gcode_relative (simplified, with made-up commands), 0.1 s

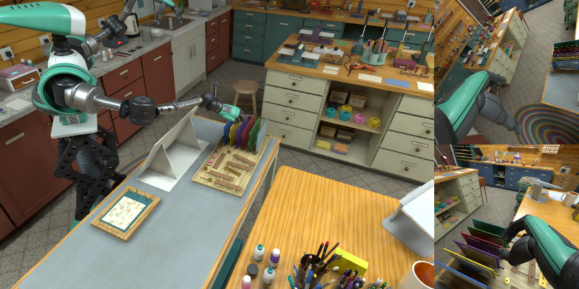R 722 -222 221, 44 37 -82, 74 -66 10, 18, tips 15 30 124, 24 63 125, 6 64 125, -10 40 66, -22 39 60. L 512 225 585, 0 0 -100, -100 0 0, 96, tips 15 12 123, 21 -106 124, 4 -106 125, -13 -107 122, -28 -104 102. Base. Camera 218 -1307 977, 27 74 -61, 94 -34 1

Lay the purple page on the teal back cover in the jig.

T1 G91 G1 X-0.2 Y-1.1 Z-1.0 A0.3 B0.2 C-0.5 S18.6
